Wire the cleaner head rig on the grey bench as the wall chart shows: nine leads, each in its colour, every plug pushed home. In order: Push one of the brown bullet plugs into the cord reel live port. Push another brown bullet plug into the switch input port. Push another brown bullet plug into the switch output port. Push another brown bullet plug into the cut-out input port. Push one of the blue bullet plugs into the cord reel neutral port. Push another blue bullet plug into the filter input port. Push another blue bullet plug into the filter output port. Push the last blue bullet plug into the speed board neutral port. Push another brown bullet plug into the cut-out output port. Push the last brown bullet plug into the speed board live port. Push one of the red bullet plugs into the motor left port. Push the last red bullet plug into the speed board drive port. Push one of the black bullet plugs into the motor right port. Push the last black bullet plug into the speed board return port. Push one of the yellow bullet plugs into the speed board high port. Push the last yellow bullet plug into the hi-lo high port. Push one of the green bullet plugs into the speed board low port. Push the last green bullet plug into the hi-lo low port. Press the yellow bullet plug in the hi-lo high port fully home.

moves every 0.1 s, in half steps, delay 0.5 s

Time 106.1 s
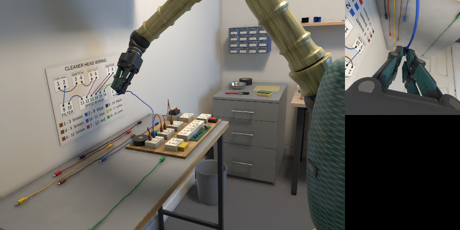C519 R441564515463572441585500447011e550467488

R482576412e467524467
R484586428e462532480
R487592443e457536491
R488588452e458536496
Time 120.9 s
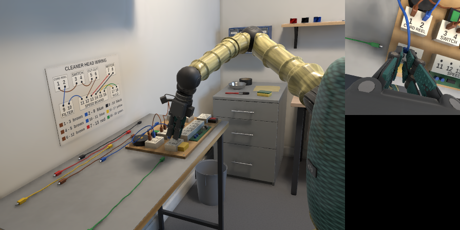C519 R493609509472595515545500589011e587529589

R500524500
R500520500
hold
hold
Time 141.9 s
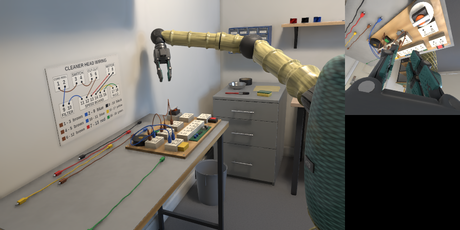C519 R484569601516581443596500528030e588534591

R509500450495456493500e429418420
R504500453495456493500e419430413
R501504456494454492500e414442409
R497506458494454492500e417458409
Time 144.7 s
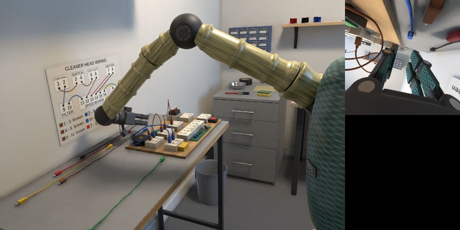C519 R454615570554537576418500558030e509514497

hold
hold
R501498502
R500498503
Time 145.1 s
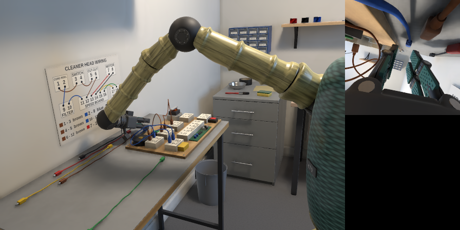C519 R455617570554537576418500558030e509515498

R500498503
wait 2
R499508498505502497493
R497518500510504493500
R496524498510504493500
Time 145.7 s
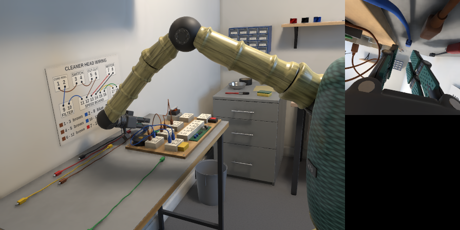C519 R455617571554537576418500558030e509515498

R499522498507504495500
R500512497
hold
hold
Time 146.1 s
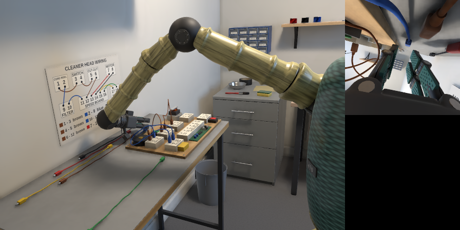C519 R455618571555535576419500559023e506519497

R502504499497500500477
hold
hold
hold
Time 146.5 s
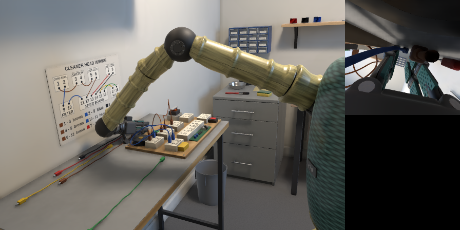C519 R454621571558530576420499561023e504524496

R502504499500500500500
hold
hold
R502480499494500502500
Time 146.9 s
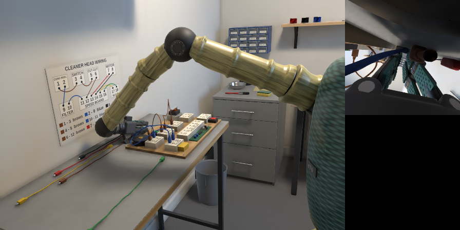C519 R454622571558530576420500561011e504524496

R503456500487500506500
R505426504483500514500e549418532
R506406505477500519500e567400546
R506394508466502524500e586392559
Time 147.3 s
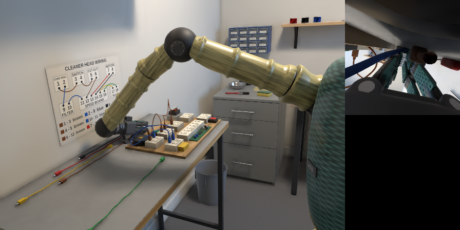C519 R454622571558530576420499560011e504524496

R507388510459506529500e601396574
R510392510460514530500e598418580
R509400509463524531500e586442577
R507410507466530529500e575462569
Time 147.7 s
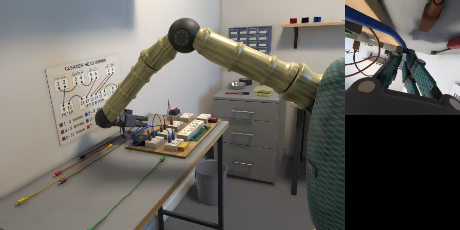C519 R455610571555541573420500560011e514508502

R511414505469532529500e572470564
R520422501472534530500e576470559
R529432492474534533500
R546458472475534534500
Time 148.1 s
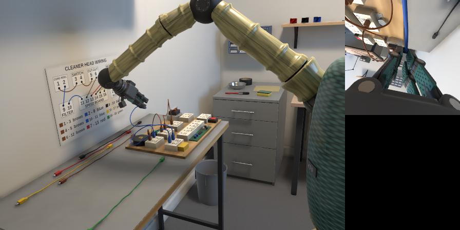C519 R457587573547571553424500566011e535489518

R563482453478534535500
R571496445481534535500
R575502443481532535500e628444505
R566506448485528530500e603442472
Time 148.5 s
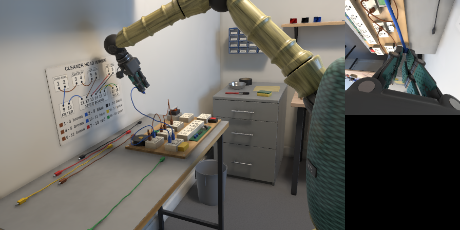C519 R460569574537590525442502582011e552481531

R553504458490524527500e581450463
R548504464492522523500e566454451
R546506468492518520500e536446409
R538504471495516518500e505444372
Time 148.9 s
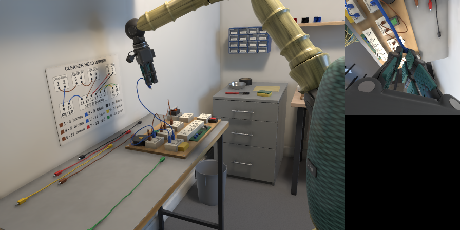C519 R473565564514599503463502593011e580469536

R531500468499516516500e491454365
R531500471500514514500e489466373
R532502475499514516500e490474385
R541508464499520516500e490480375
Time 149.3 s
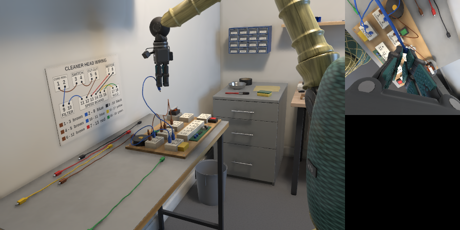C519 R485567555493600494480504598011e594457523

R555516449499530513500e489486356
R561522440501536509500e483496348
R544556452501542504500e456510379
R523596469501546502500e432522435
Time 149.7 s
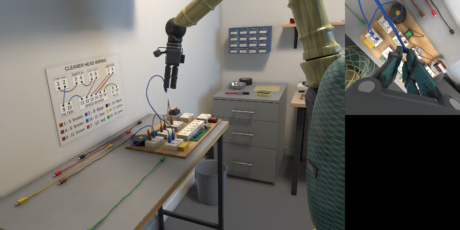C519 R493568549480598494491504599011e592449495

R507612485500540500500e430524488
R503604490499532498500e436522520
R503586493500522500500e450516540
R499570496501512502500e465512551
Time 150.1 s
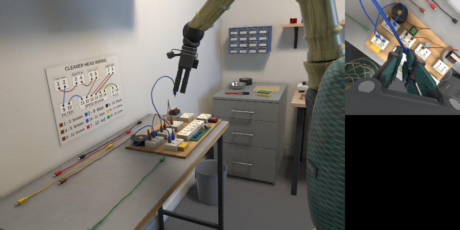C519 R504572538470595501514504599011e587448465

R499554498e478510549
R499538498
R500520497500500500500
hold
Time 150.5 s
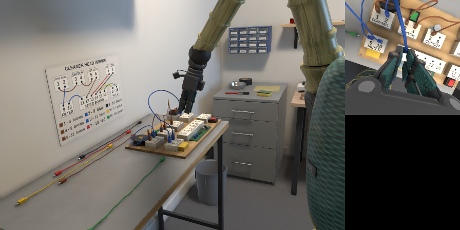C519 R506597535471595509543504590011e574453467

hold
hold
hold
hold
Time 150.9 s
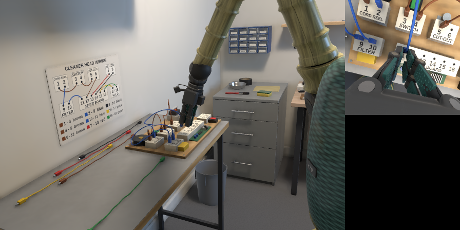C519 R506607535471595510545504589011e570455476

hold
hold
R499510498502500499500
R498520497506500498500
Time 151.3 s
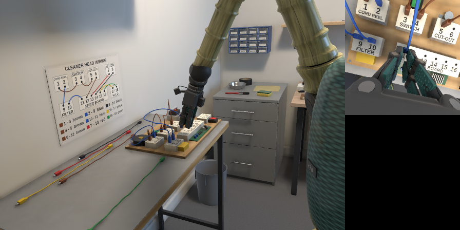C519 R506607534471595510545504589011e570455476

R499520498
R502514499
R502514499
R500518500
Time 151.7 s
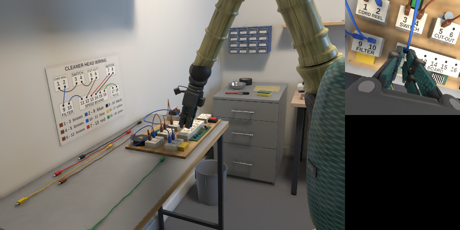C519 R506607534471595510545504589011e569455476

R500522500
R500522500
R500518500
hold
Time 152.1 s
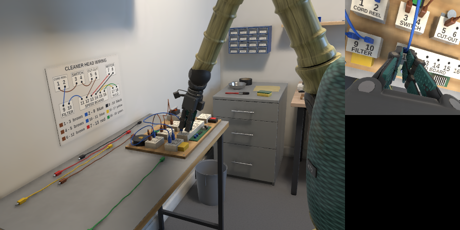C519 R505611534472595513545502589011e568456479

hold
R500506500
R500498500
R500496500
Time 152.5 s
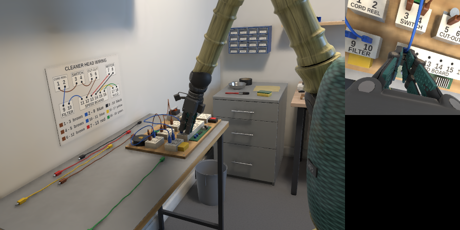C519 R505613534471595513545501589011e568456484

hold
R502496499
hold
R502496499500500500514
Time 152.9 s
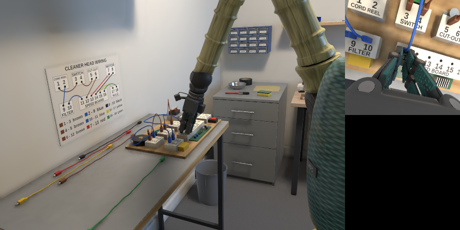C519 R505613534471595513545502589011e568456482

R502498499500500500510
R500500500
hold
hold
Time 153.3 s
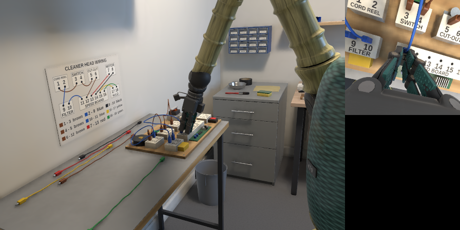C519 R505613534472595512545502589011e567456481

hold
hold
hold
R508478494
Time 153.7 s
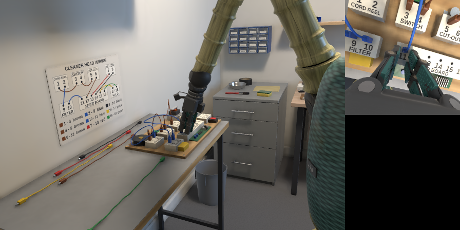C519 R505613534472595512545502589021e567456481

R516452491500500500509e522486431
R519422489502498499500e531486398
R516404491499494496500e537488389
R510402500494480485500e519500406
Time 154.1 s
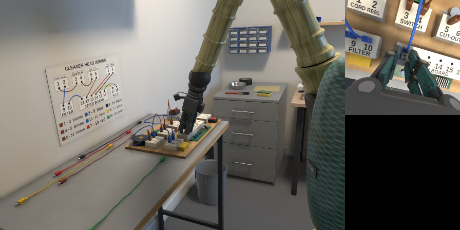C519 R505612534472595512545502589021e567456481

R505404507490464472500e503506439
R500414510490458468500e493508469
R498422511493458466500
R490430510496458463500
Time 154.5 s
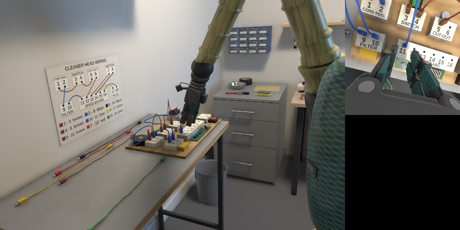C519 R509597532473596511543501590030e574453462

R479440508497456465500
R460462499500456466500
R444478493505456465500e431532492
R428490487507456465500e424542485
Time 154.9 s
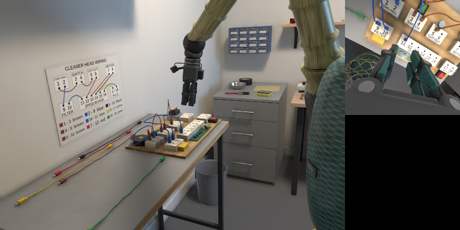C519 R510578534493600501515501599030e574454452

R422496484510456469500e425544484
R421498485509454474500e437540483
R417498483509450481500e460524506
R415500479508448490500e484506526
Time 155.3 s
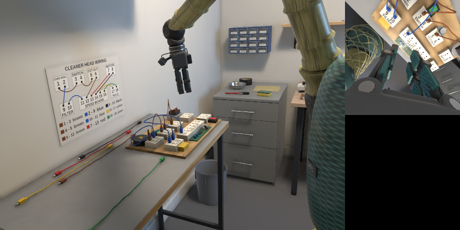C519 R502568534518598503482500598030e564459452

R416500481503448498500
R421500482500452500500
R430504483500456500500
R445508488500462503500
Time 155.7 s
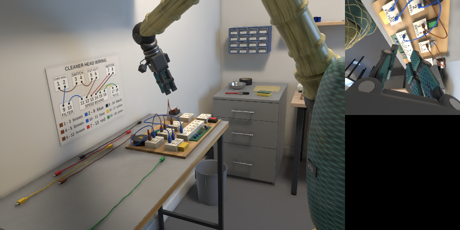C519 R484567530534592520449500586030e552466450

R460510492500468503500
R474510494498476501500
R483510497500484500500
R492506499501492502500
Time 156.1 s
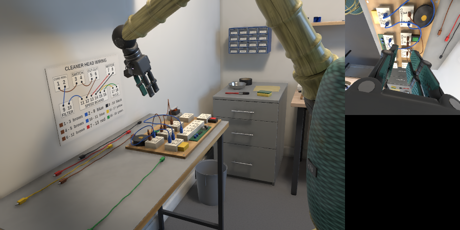C519 R467567526526591532422501562030e549467454

hold
hold
hold
hold
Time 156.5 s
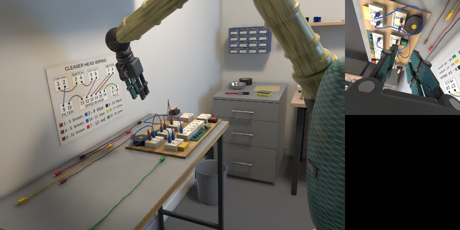C519 R460570525519591536411501545030e548468456

hold
R492498516505500497500
R480496534513500494500
R465498551522502489500
R459498563527502486500e430560483
